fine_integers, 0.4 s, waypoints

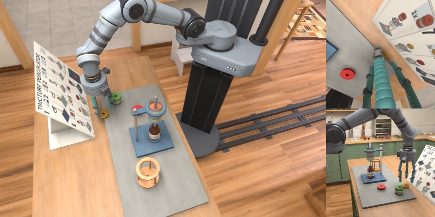R 520 -363 909, -1 0 -100, 74 -67 -1, 70. Camera 978 138 1723, -57 -24 -78, -45 89 6
52043,-36282,90920,-28671,-12747,98,7008

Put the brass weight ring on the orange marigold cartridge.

51925,-36164,88887,-28744,-12779,-51,7011
